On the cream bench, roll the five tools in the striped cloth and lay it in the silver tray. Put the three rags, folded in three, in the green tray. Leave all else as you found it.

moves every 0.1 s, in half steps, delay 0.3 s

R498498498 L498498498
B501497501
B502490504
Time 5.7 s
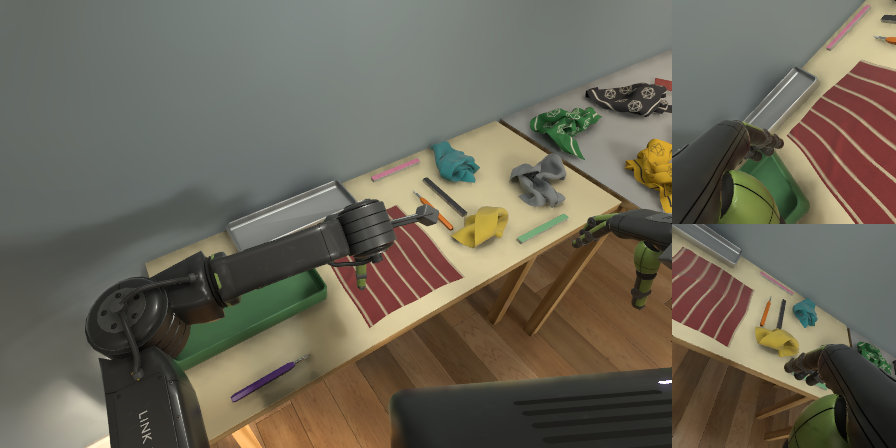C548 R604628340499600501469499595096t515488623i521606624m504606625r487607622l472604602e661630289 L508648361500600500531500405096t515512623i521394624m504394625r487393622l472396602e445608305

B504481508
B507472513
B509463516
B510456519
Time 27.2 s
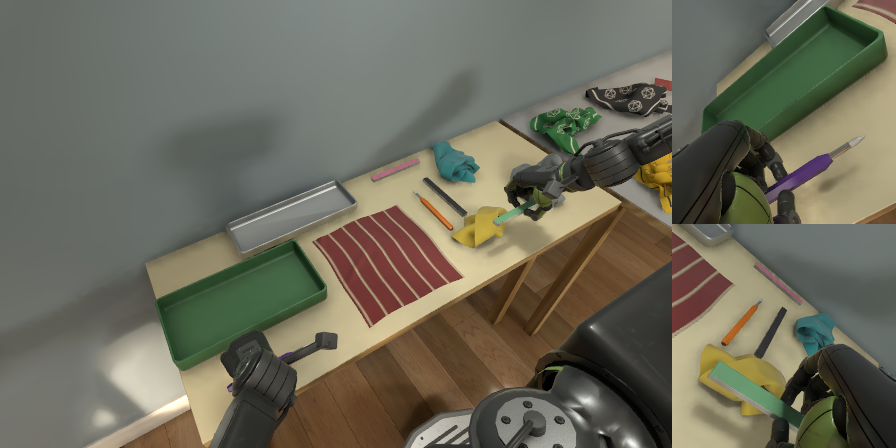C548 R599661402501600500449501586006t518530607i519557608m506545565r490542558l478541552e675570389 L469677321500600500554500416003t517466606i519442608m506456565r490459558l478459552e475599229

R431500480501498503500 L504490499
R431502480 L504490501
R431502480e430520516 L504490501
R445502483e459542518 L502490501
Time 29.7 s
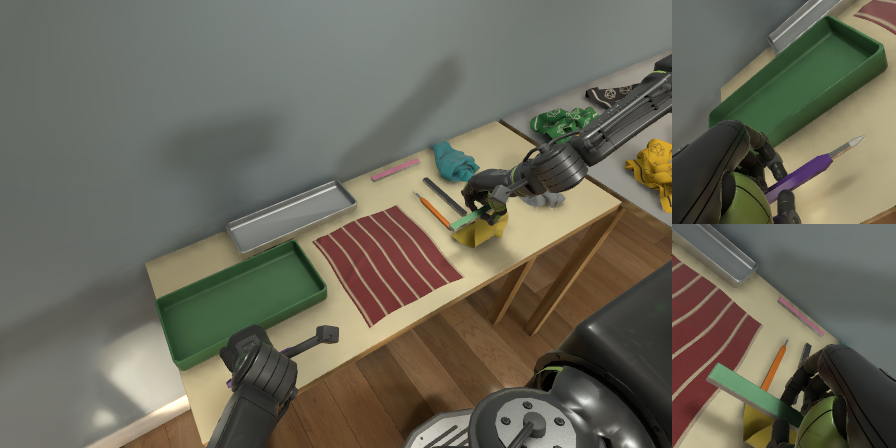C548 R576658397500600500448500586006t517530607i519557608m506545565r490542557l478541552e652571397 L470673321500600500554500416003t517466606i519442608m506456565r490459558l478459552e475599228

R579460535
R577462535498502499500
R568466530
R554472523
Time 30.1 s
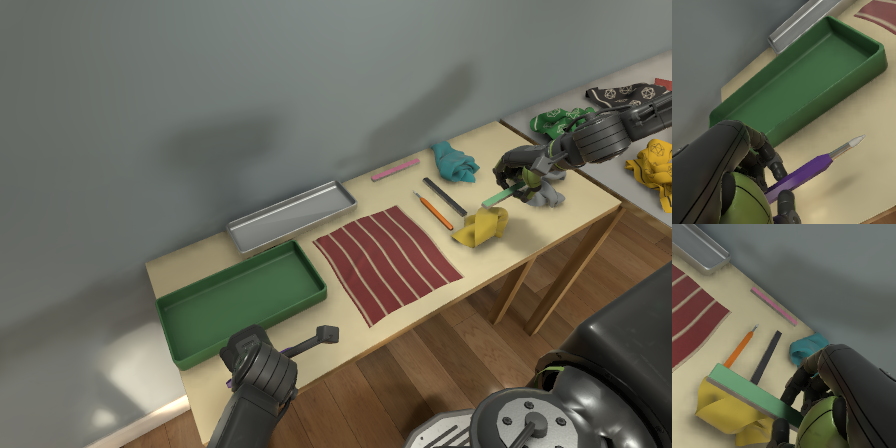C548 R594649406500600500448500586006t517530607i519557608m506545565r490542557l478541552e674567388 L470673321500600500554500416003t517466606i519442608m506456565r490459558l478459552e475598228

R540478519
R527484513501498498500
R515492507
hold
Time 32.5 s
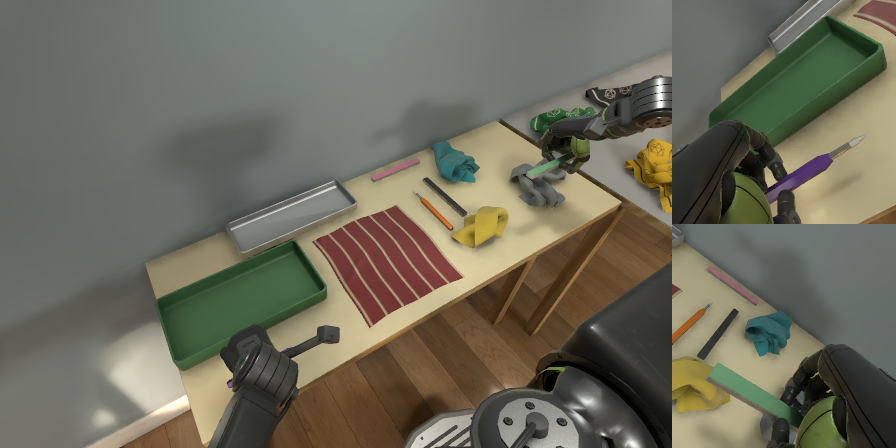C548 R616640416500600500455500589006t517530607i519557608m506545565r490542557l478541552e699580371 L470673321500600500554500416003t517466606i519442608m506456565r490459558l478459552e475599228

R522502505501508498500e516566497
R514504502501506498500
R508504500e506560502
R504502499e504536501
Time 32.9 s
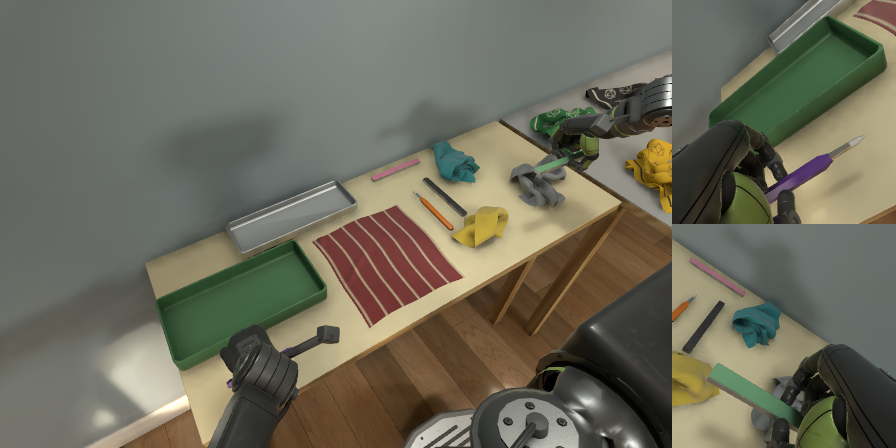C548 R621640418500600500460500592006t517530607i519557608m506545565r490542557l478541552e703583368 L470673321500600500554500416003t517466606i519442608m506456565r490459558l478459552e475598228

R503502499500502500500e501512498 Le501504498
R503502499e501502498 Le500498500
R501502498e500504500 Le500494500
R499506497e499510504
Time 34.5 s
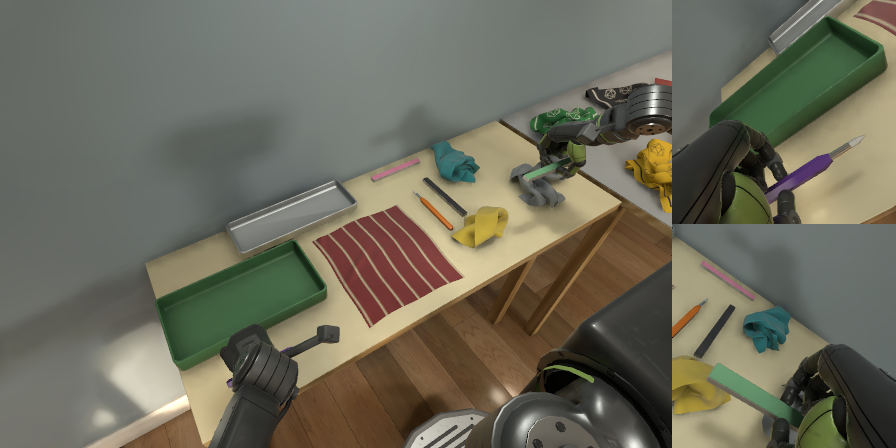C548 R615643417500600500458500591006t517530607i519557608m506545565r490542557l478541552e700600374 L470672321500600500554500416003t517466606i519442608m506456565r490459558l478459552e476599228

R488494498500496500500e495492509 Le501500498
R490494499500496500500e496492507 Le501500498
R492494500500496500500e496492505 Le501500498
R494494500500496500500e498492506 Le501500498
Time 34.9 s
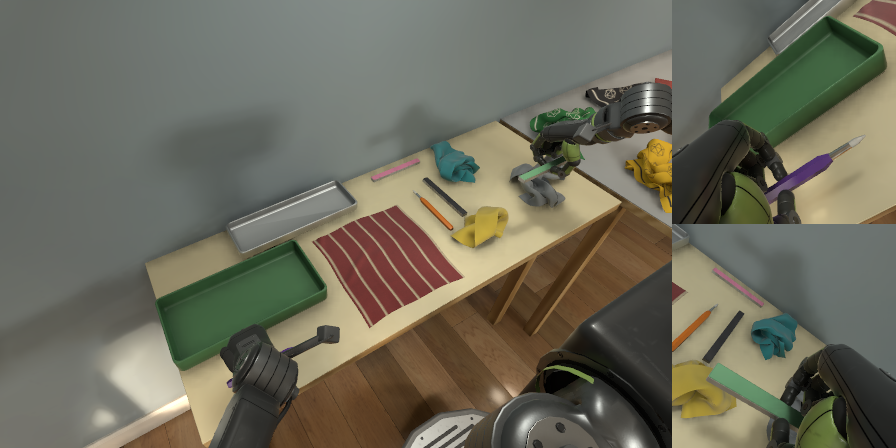C548 R612643416500600500453500588006t517530607i519557608m506545565r490542557l478541552e698599376 L470673321500600500554500416003t517466606i519442608m506456565r490459558l478459552e476600228

R494494500500496500500e497492501 Le501500498
R496496501e498494499 Le501502498
R497496501500498500500e498496499 Le501500498
Re501498498 Le501500498
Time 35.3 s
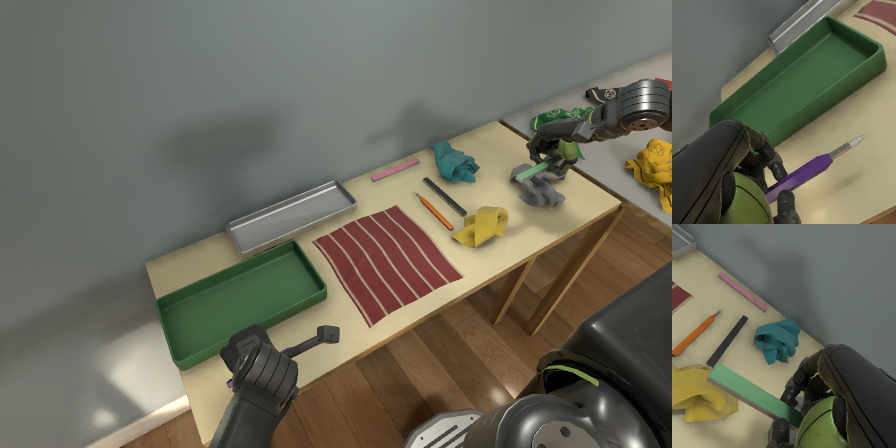C548 R610641416500600500450500587006t517530607i519557608m506545565r490542557l478541552e697597377 L470673321500600500554500416003t517466606i519442608m506456565r490459558l478459552e476600228

R500496500 Le499500497
Le499500497
Le501496498
Le498496499
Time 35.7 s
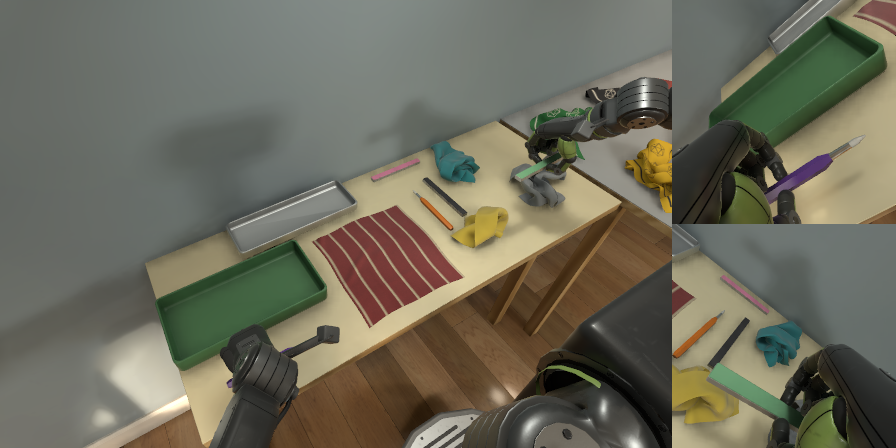C548 R609641416500600500449500586006t517530607i519557608m506545565r490542557l478541552e697596378 L470673321500600500554500416003t517466606i519442608m506456565r490459558l478459552e476600228

Le498498499
Li500504498r500499499e499496497
hold
hold
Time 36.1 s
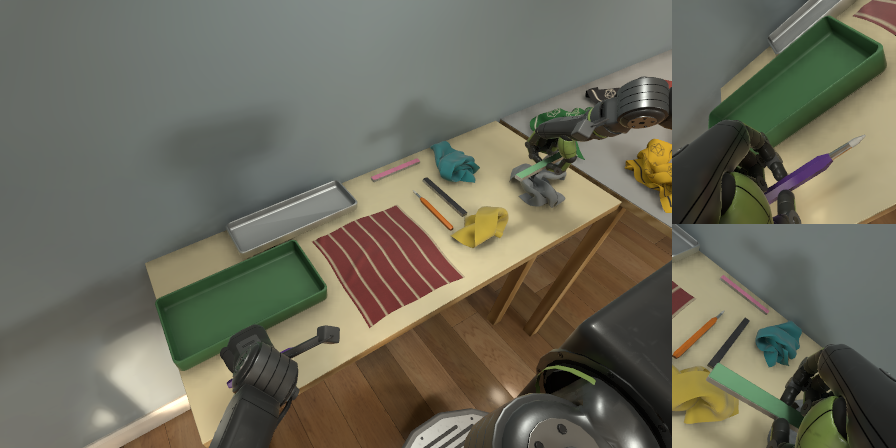C548 R609641416500600500449500586006t517530607i519557608m506545565r490542557l478541552e697596378 L470673321500600500554500416003t517466606i519442608m506456565r490459558l478459552e476600228

R489500494
R478502491
R466504487
R457506482
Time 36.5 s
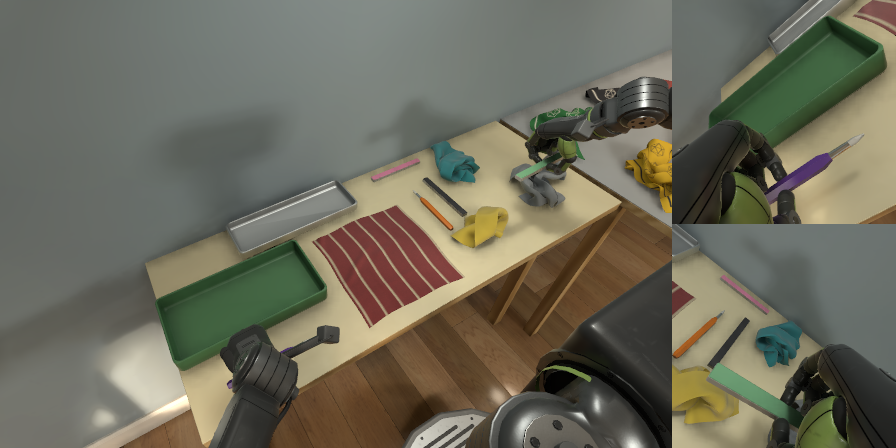C548 R609641416500600500449500586006t517530607i519557608m506545565r490542557l478541552e697596378 L470673321500600500554500416002t517466606i518442608m506456565r490458557l478459552e476599228

R445510476
R435514473502498501500
R433516473
R433518473
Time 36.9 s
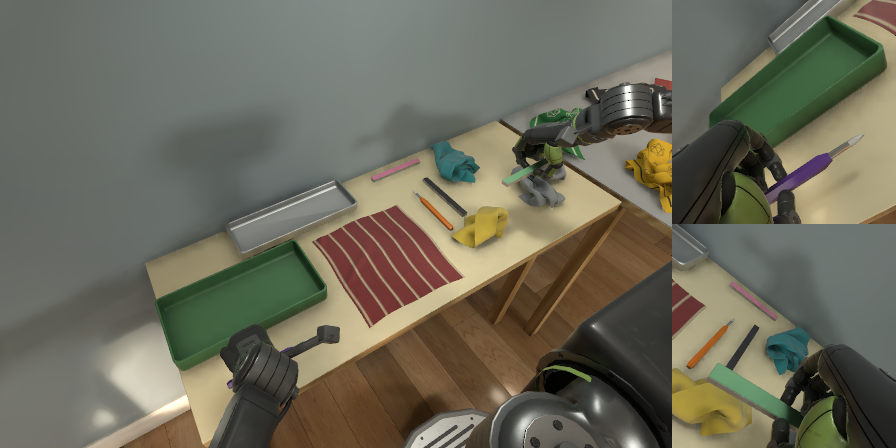C548 R600642413500600500449500586006t517530607i519557608m506545565r490542557l478541552e691596383 L470673321500600500554500416002t517466606i518442608m506456565r490458557l478459552e476599228

R433518473e426502542
R436520471
R438520472
R436522471
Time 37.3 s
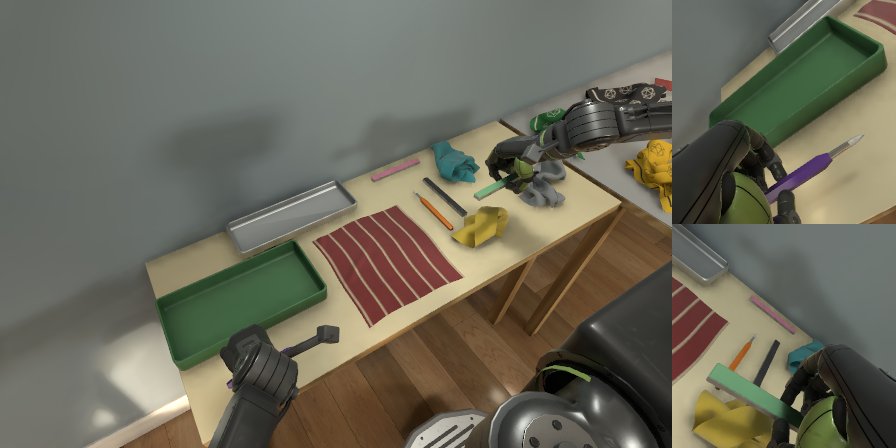C548 R585647407500600500448500586006t517530607i519557608m506545565r490542557l478541552e677598393 L470673321500600500554500416002t517466606i518442608m506456565r490458557l478459552e476599228

R438522472
R438522472
R438524470e425516512
R438524470e422512507 Le501500498
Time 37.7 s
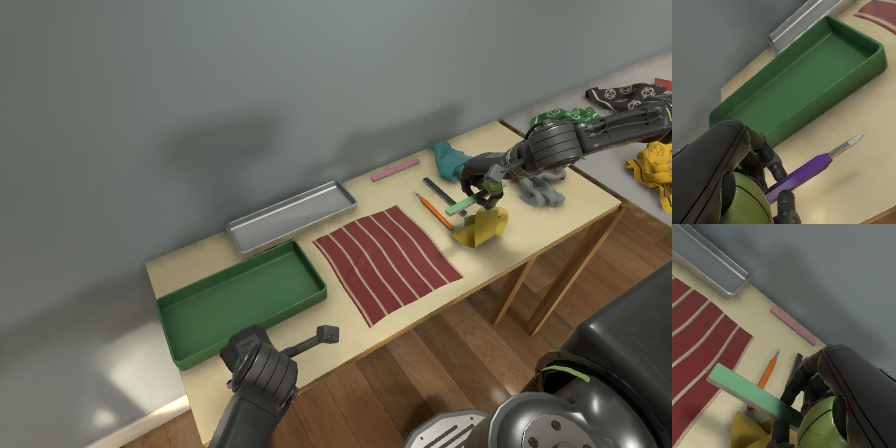C548 R571651400500600500448500585006t517530607i519557608m506545565r490542557l478541552e660600400 L470673321500600500554500416002t517466606i518442608m506456565r490458557l478459552e476600228

R434526469e417516503
R431528466e416520499
R431526466
R433530466
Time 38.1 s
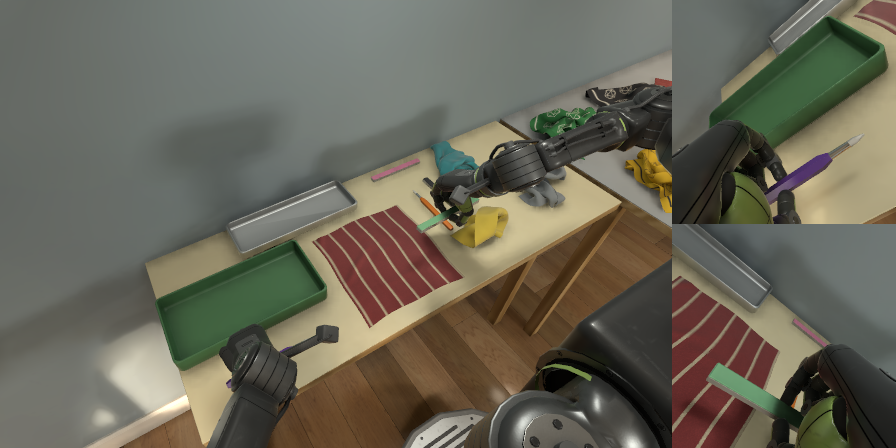C548 R558656395500600500448500585006t517530607i519557608m506545565r490542557l478541552e643603403 L470673321500600500554500416002t517466606i518442608m506456565r490458557l478459552e476599228

R442536471
R453540477
R467546483
R481550488e476524488
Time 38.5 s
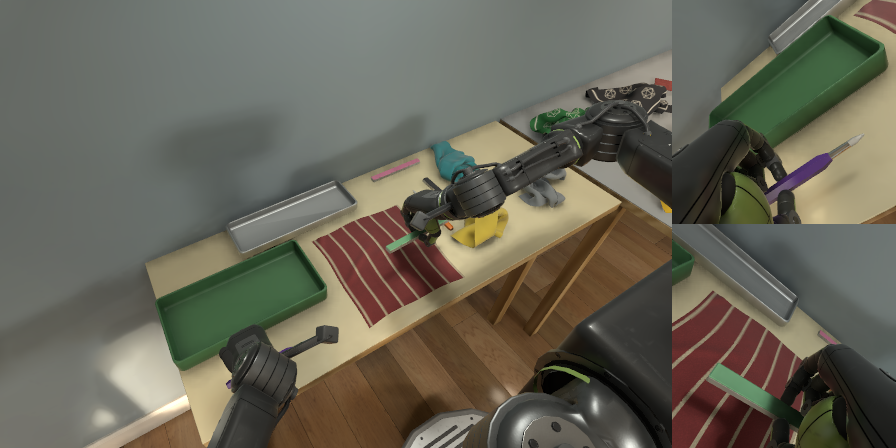C548 R541664386500600500448500585006t517530607i519557608m506545565r490542557l478541552e624608401 L470673321500600500554500416002t517466606i518442608m506456565r490458557l478459552e476600228

R490552493
R495550496
R499540497
R501528498
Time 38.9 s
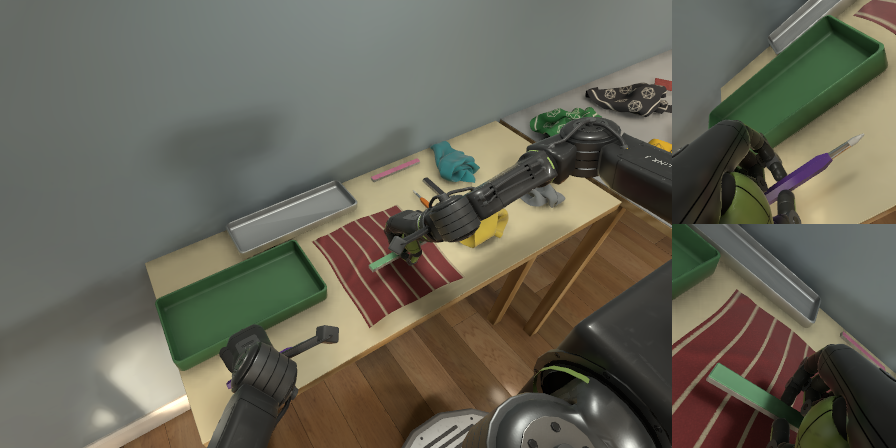C548 R534675383500600500448500585006t517530607i519557608m506545565r490542557l478541552e615615398 L470673321500600500554500416002t517466606i518442608m506456565r490458557l478459552e476600228

R502514501
R503504499499502502500
hold
hold
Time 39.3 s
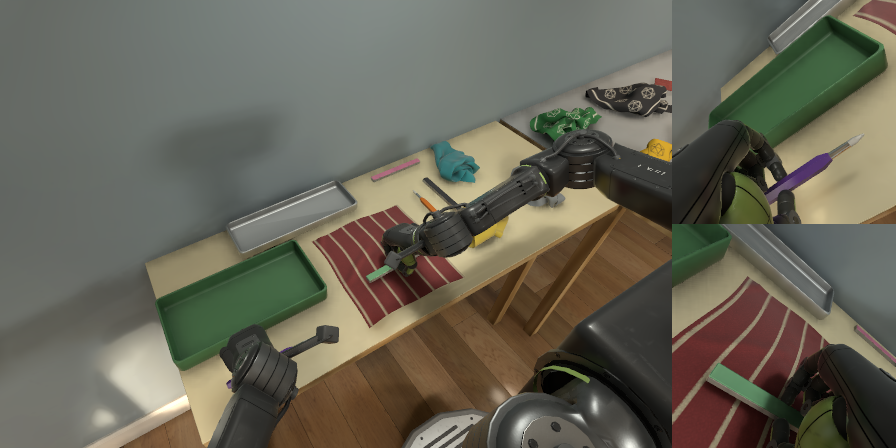C548 R533683383500600500448500585006t517530607i519557608m506545565r490542557l478541552e614620396 L470673321500600500554500416002t517466606i518442608m506456565r490458557l478459552e476600228

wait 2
R504496501
hold
R503496499
hold
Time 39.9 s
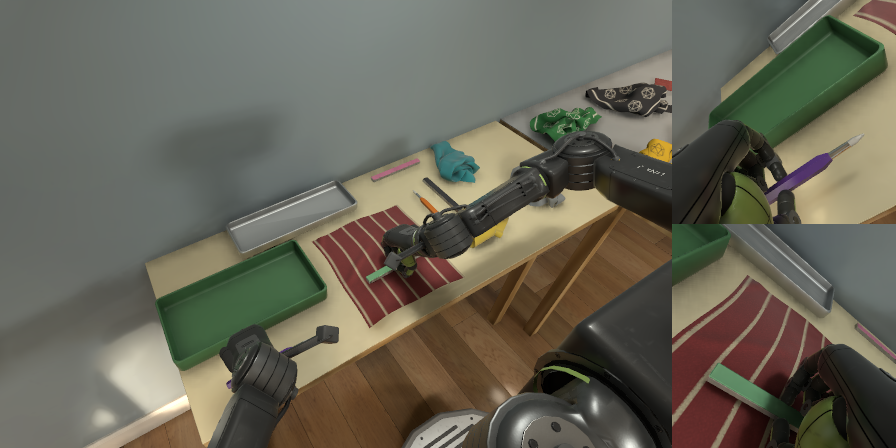C548 R533684383499600500449500586006t517530607i519557608m506545565r490542557l478541552e614621396 L470673321500600500554500416002t517466606i518442608m506456565r490458557l478459552e476600228

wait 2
R502500501
R502502501
R504504499
R504506499
R502506501
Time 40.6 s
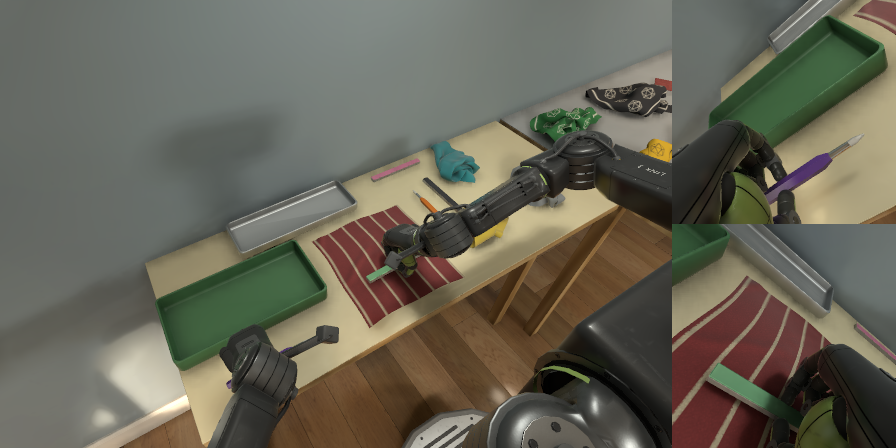C548 R533684383499600500449500586006t517530607i519557608m506545565r490542557l478541552e614620396 L470673321500600500554500416002t517467606i518442608m506456565r490458557l478459552e476600228

R502504501
R503504499
R503504499
R503504499
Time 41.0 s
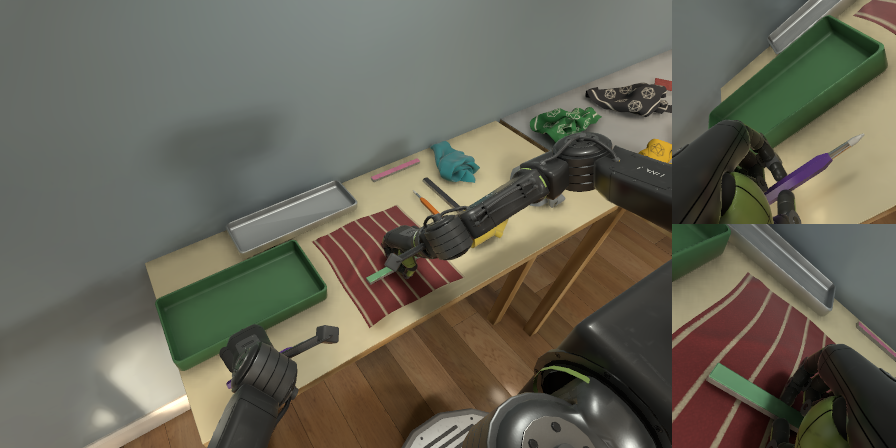C548 R533685383499600500449500586006t517530607i519557608m506545565r490542557l478541552e615621396 L470673321500600500554500416002t517466606i518442608m506456565r490458557l478459552e476600228

R504504501
R504506501
R502506501501500498500
R502504501
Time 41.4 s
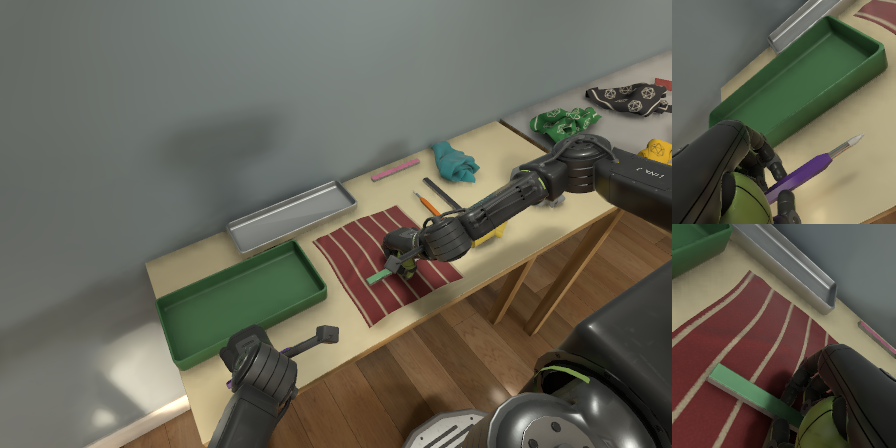C548 R533687383500600500448500586006t517530607i519557608m506545565r490542557l478541552e615622395 L470673321500600500554500416002t517466606i518442608m506456565r490458557l478459552e476600228

R503504499t501503498i501494498
R503498499
hold
hold
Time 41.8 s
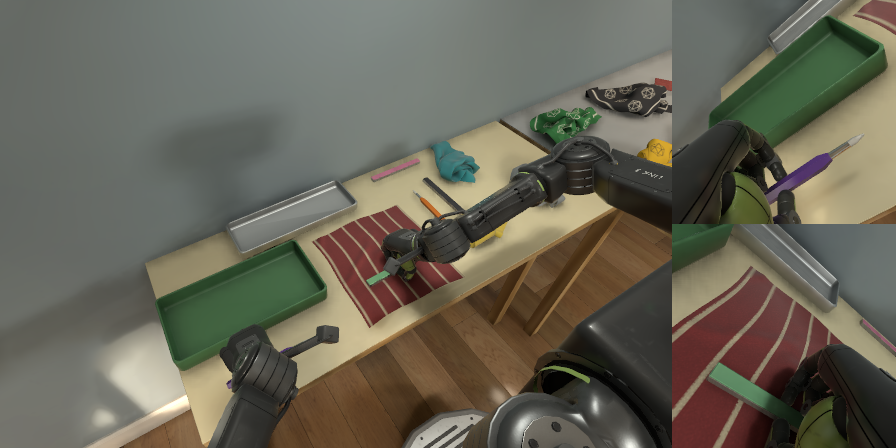C548 R533688383500600500448500586006t517530607i519557608m506545565r490542557l478541552e614623395 L470673321500600500554500416002t517466606i518442608m506456565r490458557l478459552e476600228

hold
hold
hold
hold
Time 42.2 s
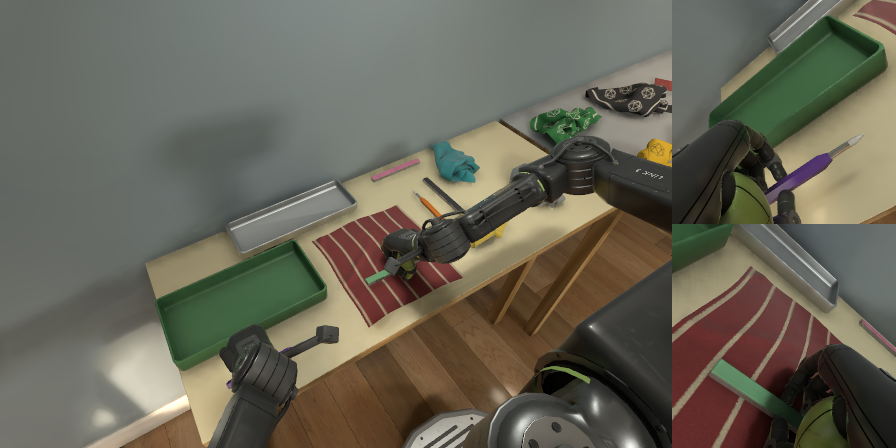C548 R533688383500600500448500586006t518530607i519557609m506545565r490542557l478541552e614623395 L470673321500600500554500416002t517466606i518442608m506456565r490458557l478459552e476600228

R503498499
R503496499t500504498
Rt499501499i500498498m500499502r500500502l501500501
Rt499497500i499506499m500499506r501497504l500499503
Rt499494500i499511499m500500506r500499504l501498507
Rt499494500i498511499r500499503
Ri499507500m500501503r500500502
Rt500499500m500499504r500500502
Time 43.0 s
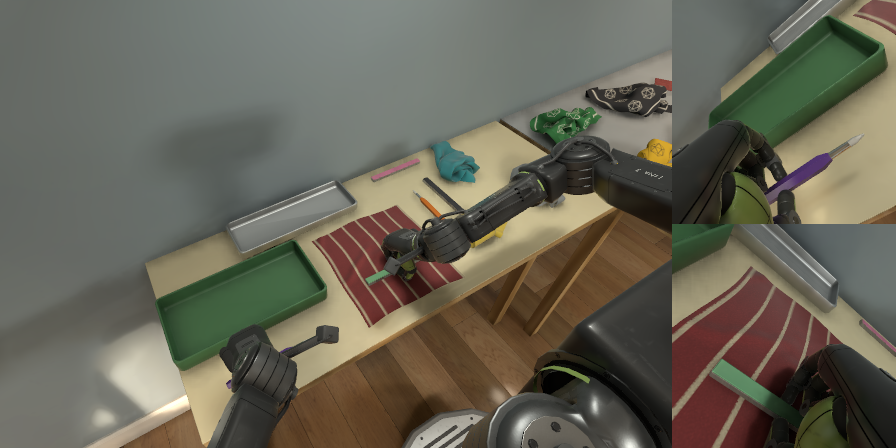C548 R533688383500600500448500586008t517529607i518560608m506544568r490541560l478540554e614623395 L470673321500600500554500416002t517466606i518442608m506456565r490458557l478459552e476600228

Rr500500502
Rr500500502
Rr500500502
Rr500500502
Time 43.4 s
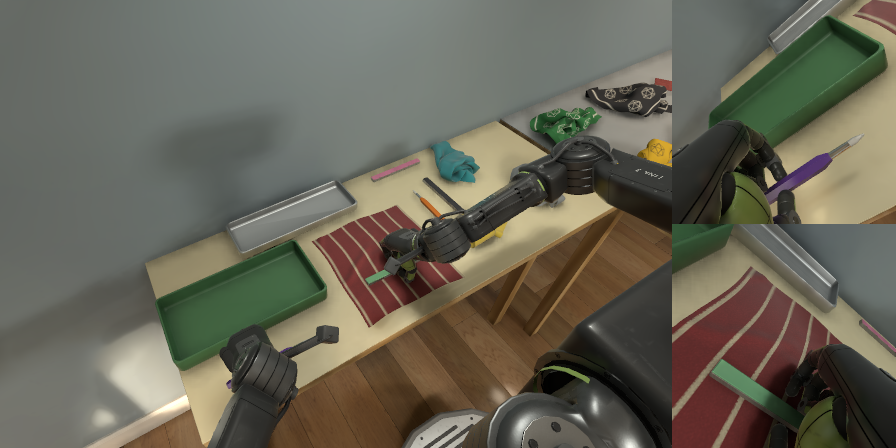C548 R533688383500600500448500586018t517524607i517569608m506544573r490541563l479539559e614623395 L470673321500600500554500416002t517466606i518442608m506456565r490458557l478459552e476600228

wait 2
R502484501
R502468501
R502452501499500502500
R503442503
R502442507
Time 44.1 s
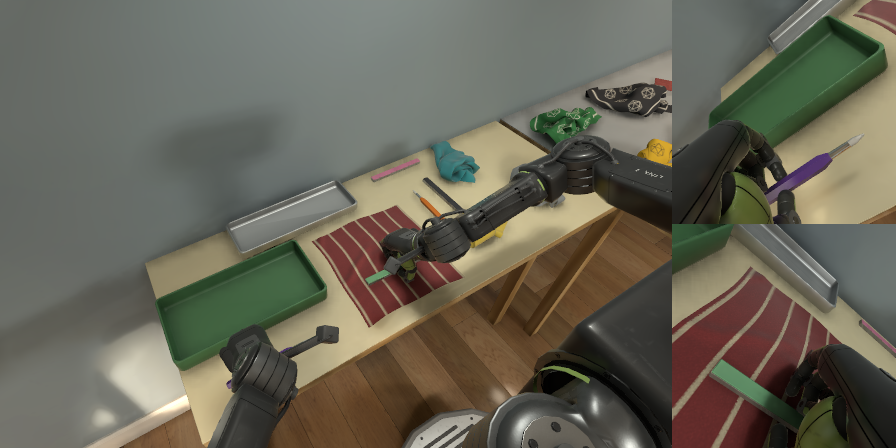C548 R533686383500600500448500586017t517524607i517569608m506543574r490540566l479539559e614622395 L470673321500600500554500416002t517466606i518442608m506456565r490458557l478459552e476600228

R504450508500498500500e503468509
R508460515500494500500
R512470521500488500500
R519474527500482500500
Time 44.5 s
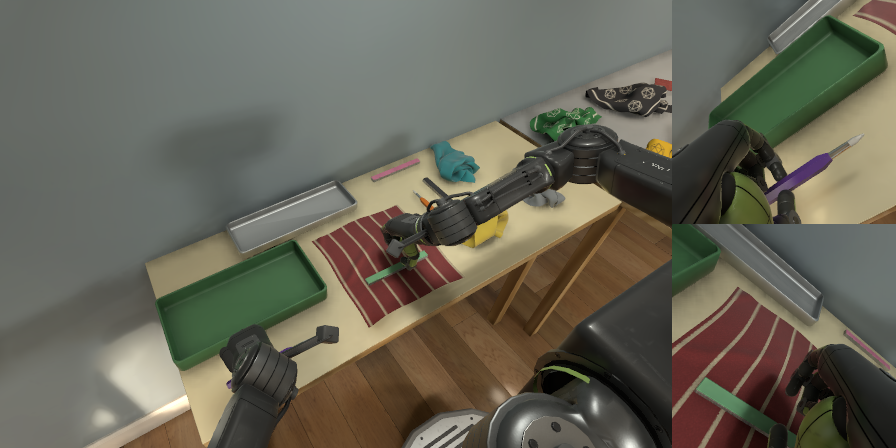C548 R533675384499600500449500586017t517524607i517569608m506543574r490541566l479539559e616617397 L470673321500600500554500416002t517466606i518442608m506456565r490458557l478459552e476600228

R523474532500478500500
R528476538500474500500
R532480539498470499500
R534482544499466502500e568476509
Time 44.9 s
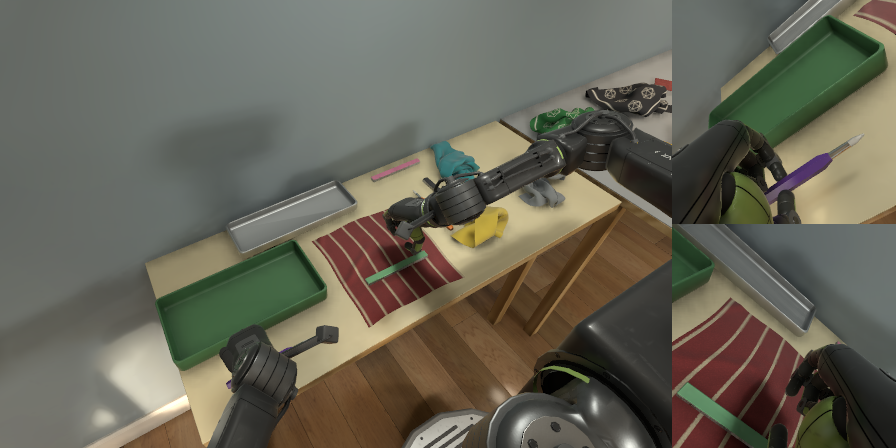C548 R536668388500600500441500581017t517524607i517569608m506543574r490541566l479539559e621612400 L470673321500600500554500416002t517466606i518442608m506456565r490458557l478459552e476600228

R534482546499466502500e565474506
R536484547499464502500e566478502
R536488545498462499500
R536490545500462500500
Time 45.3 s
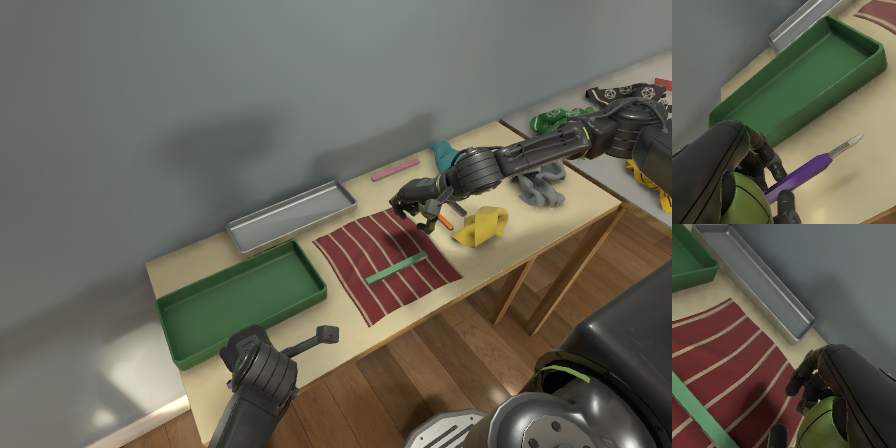C548 R542664397500600500425500566017t517524607i517569608m506543574r490541566l479539559e635607403 L470673321500600500554500416002t517466606i518442608m506456565r490458557l478459552e476600228

R534492544499464502500
R531494541499466502500
R527494540500468500500
R526496538500470500500
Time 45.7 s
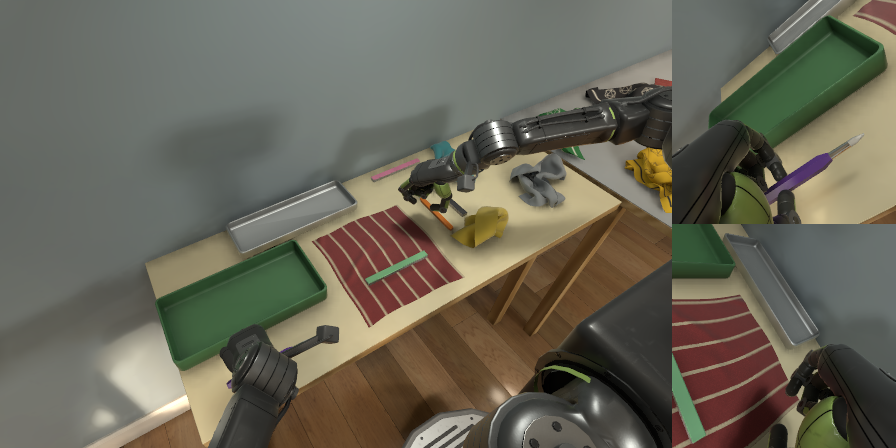C548 R549662408500600500410500543017t517524607i517569608m506543574r490541566l479539559e647603403 L470673321500600500554500416002t517466606i518442608m506456565r490458557l478459552e476600228

R526498538499470502500
R527502536500468500500
R526502538500468500500e496506501 Lt499498498i501504497
R524502537499466502500
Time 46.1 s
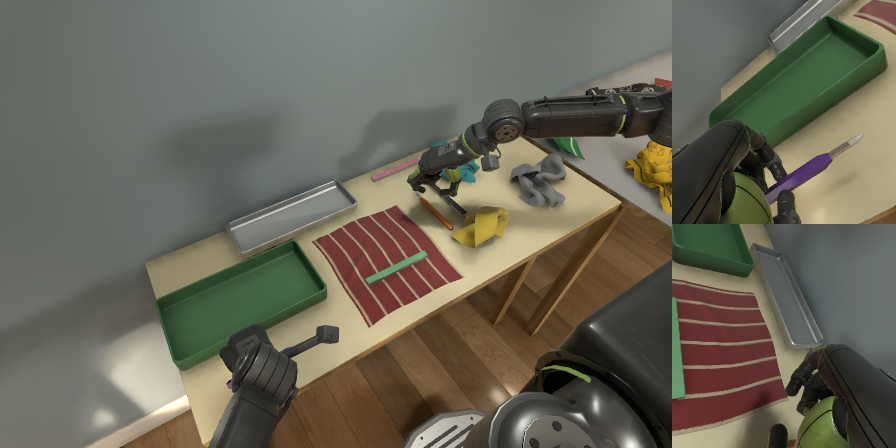C548 R555661417500600500402500520017t517524607i517569608m506543574r490541566l479539559e653602402 L470673321500600500554500416002t517467606i518442608m506456565r490458557l478459552e476600228

R524500537501466503500
R523504534502468501500
R523504534502470501500
R521506534500470500500
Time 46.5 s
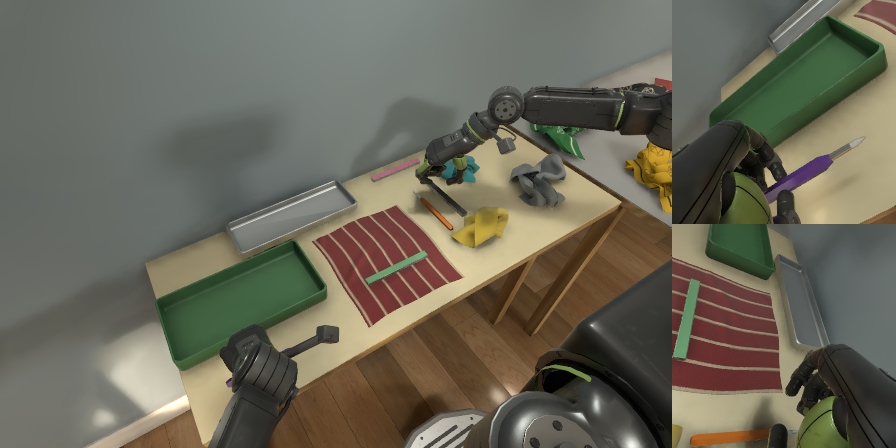C548 R560662426500600499400500496017t517524607i517569608m506543574r490541566l479539559e654604401 L470673321500600500554500416002t517466606i519443607m506456565r490458557l478459552e476599228

R520506531499472502500
R517508526499474502500
R516512524502476501500
R513516519502480501500
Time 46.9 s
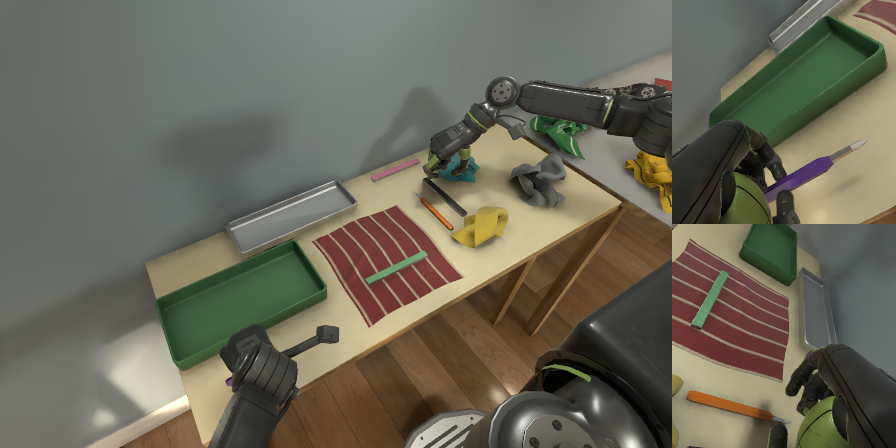C548 R565663434500600500404500473017t517524607i517569608m506543574r490541566l479539559e649608402 L470673321500600500554500416002t517466606i519443607m506456565r490458557l478459552e476599228

R512524516500482500500
R509540511500486500500
R506552508500492500500
R505548506502494501500
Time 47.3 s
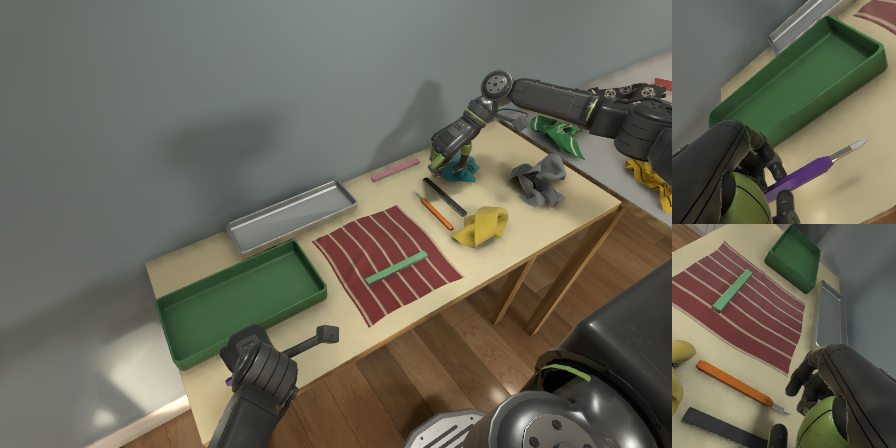C548 R568666439499600500410499457017t517524607i517569608m506543574r490541566l479539559e642610402 L470673321500600500554500416002t517466606i519443607m506456565r490458557l478459552e476599228

R503534503
R502516501
R503504499
hold
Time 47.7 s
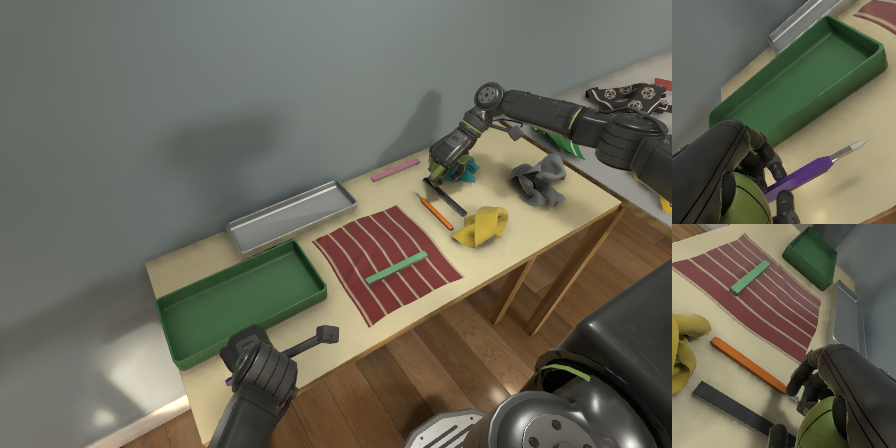C548 R569676442499600499414499449017t517524607i517569608m506543574r490541566l479539559e635615401 L470673321500600500554500416002t517466606i519443607m506456565r490458557l478459552e476599228

hold
R504504499
R504510501
R506518502500498500500
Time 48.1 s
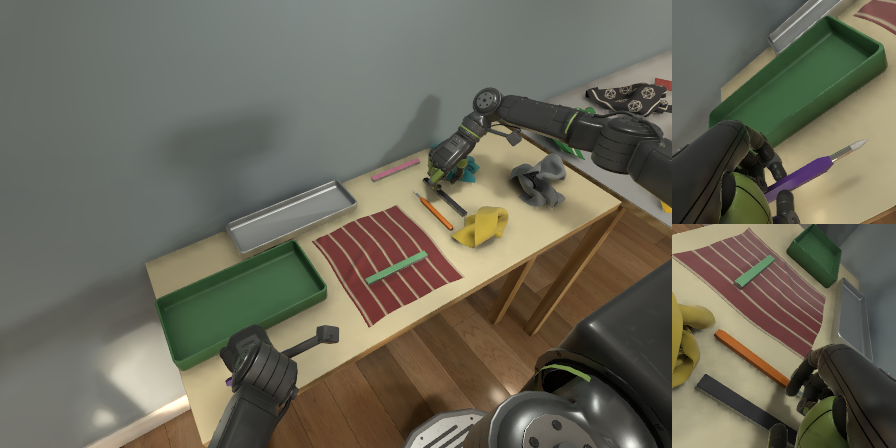C548 R569679442499600500414499449017t517524607i517569608m506543574r490541566l479539559e634616401 L470673321500600500554500416002t517466606i519443607m506456565r490458557l478459552e476599228

R506522500
R504524499501500498500
R503524499
R503520499500500500500
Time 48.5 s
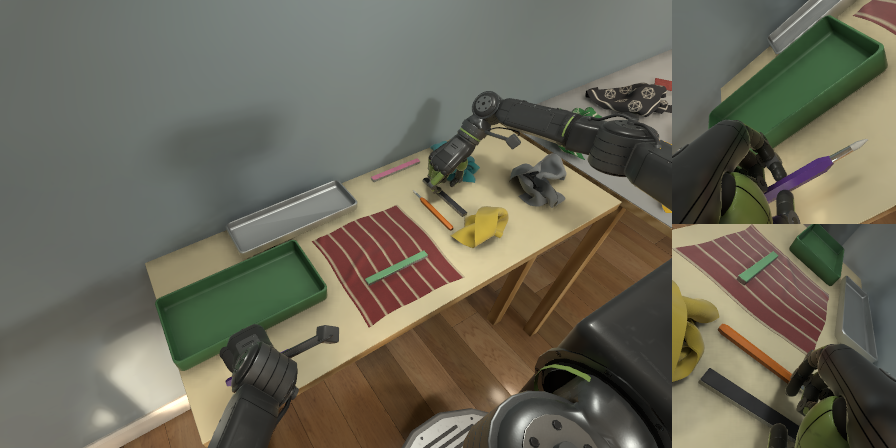C548 R570682442500600500414500448017t517524607i517569608m506543574r490541566l479539559e633617400 L470673321500600500554500416002t517466606i519443607m506456565r490458557l478459552e476599228

R502512501
R500504500
R501500498
Lt500497499i500503499
